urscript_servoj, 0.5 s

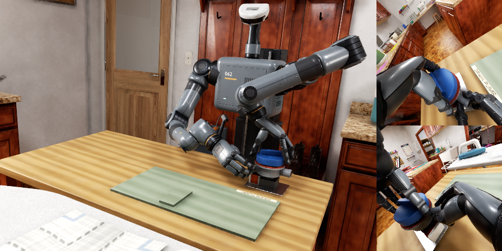R joints 31 13 -42 84 -106 43 -157, 459 218 71, -42 75 -50, 88 48 -1, 14, tips 17 32 123, 25 61 125, 6 64 125, -13 56 121. L joints 105 74 -113 115 -90 98 -20, 417 267 109, 1 0 -100, 25 -97 1, 96, tips 16 13 122, 29 -105 124, 6 -106 125, -18 -107 121. Torso joints 646. Base. Camera 1419 617 455, -80 -55 -24, -58 81 6
servoj([0.5401, 0.2315, -0.7266, 1.4575, -1.8542, 0.7430, -2.7420]) # right
rq_move(218) # right
set_thumb([0.017, 0.032, 0.123]) # right
set_index([0.025, 0.061, 0.125]) # right
set_middle([0.006, 0.064, 0.125]) # right
set_ring([-0.013, 0.056, 0.121]) # right
servoj([1.8386, 1.2973, -1.9664, 2.0127, -1.5660, 1.7081, -0.3574]) # left
rq_move(0) # left
set_thumb([0.016, 0.013, 0.122]) # left
set_index([0.029, -0.105, 0.124]) # left
set_middle([0.006, -0.106, 0.125]) # left
set_ring([-0.018, -0.107, 0.121]) # left
set_torso([0.646])
set_base([0.000, 0.000, 0.0000])

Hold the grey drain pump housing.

servoj([0.5401, 0.2326, -0.7263, 1.4600, -1.8567, 0.7435, -2.7376]) # right
rq_move(254) # right
set_thumb([0.021, 0.058, 0.113]) # right
set_index([0.024, 0.043, 0.118]) # right
set_middle([0.006, 0.054, 0.121]) # right
servoj([1.7139, 1.3073, -1.9586, 1.7263, -1.0819, 1.7153, 0.2952]) # left
set_thumb([0.017, 0.013, 0.122]) # left
set_index([0.029, -0.106, 0.124]) # left
set_middle([0.006, -0.107, 0.125]) # left
set_ring([-0.018, -0.106, 0.121]) # left
set_base([0.000, 0.000, -0.0001])
